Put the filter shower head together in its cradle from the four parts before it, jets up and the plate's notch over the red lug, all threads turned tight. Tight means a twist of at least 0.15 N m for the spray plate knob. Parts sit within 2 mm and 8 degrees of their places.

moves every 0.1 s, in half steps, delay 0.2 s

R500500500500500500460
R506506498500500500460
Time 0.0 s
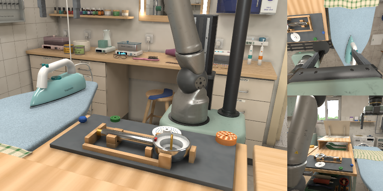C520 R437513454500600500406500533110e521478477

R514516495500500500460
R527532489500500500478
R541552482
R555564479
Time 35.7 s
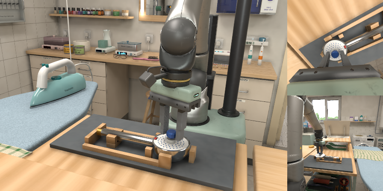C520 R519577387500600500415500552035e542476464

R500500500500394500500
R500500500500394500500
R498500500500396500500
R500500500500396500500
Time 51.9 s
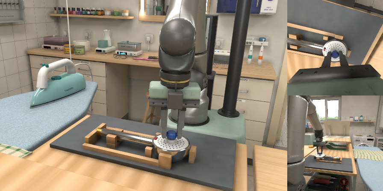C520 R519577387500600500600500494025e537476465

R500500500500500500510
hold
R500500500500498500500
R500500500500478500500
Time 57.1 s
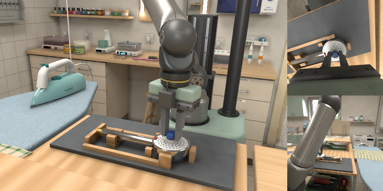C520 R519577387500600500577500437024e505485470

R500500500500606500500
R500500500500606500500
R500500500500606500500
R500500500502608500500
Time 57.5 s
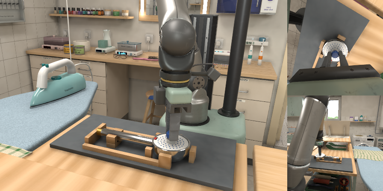C520 R519577387500600500506500400024e517480469

R500500500502608500500
R500500500500606500500
R500500500500606500500
R500500500502606500500
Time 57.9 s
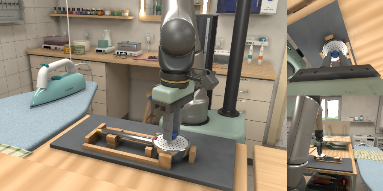C520 R519577387500600500424500435024e526478468

R500500500502608500500
R500500500500608500500
R500500500500606500500
R500500500500606500500e504500498
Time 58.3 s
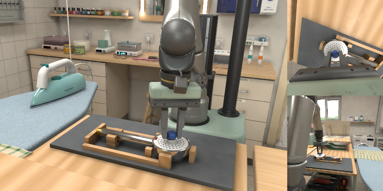C520 R519577387500600500401500512024e530477467

R500500500500606500500
R500500500500608500500
R500500500500608498500
R500500500500608498500
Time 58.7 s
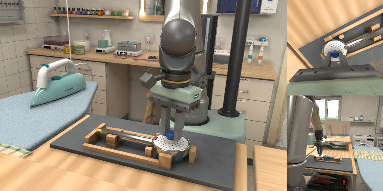C520 R519577387500600500433500574024e531477467

R500500500500606500500
R500500500500606500500
R500500500500608500500
R500500500500608500500
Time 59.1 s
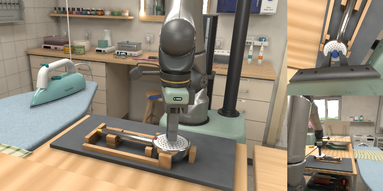C520 R519577387500600500508500600024e534477466

R500500500500606500500
R500500500500598500500
R500500500500588500500
R500500500500576500500
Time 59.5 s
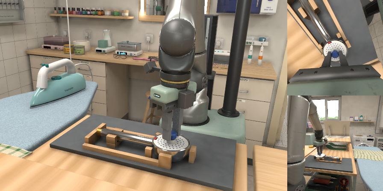C520 R519577387500600500578500562024e536476466

R500500500500566500500
R500500500500556500500
R500500500500546500500
R500500500500530500500
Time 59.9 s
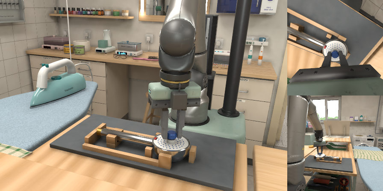C520 R519577387500600500600500509025e537476465

hold
hold
R500500500500502500520
hold
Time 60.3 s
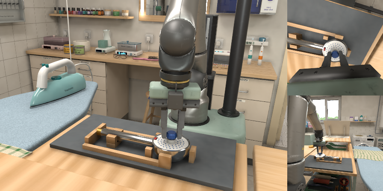C520 R519577387500600500600500497025e537476465

hold
hold
hold
R500490500
R500476500
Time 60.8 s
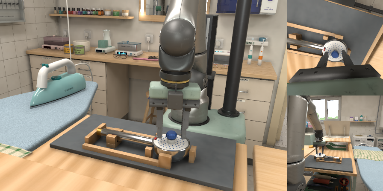C520 R519577387500600500600500496045e537476465

R500452500
R500430500
R500420500
R500420500
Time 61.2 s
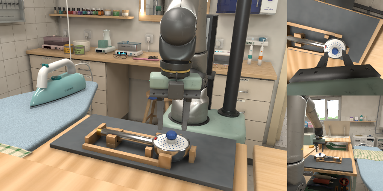C520 R519567387500600500600500496045e540475469

R500436500
R500458500
R500480500
hold
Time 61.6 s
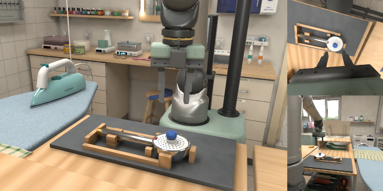C520 R519554387500600500600500496045e542474472

hold
hold
hold
hold
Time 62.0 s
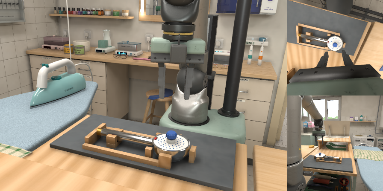C520 R519552387500600500600500496045e542474473

hold
hold
hold
hold
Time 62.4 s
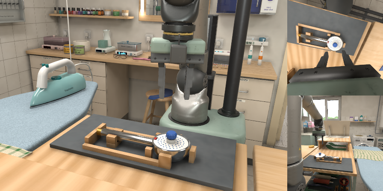C520 R519552387500600500600500496045e542474473

done
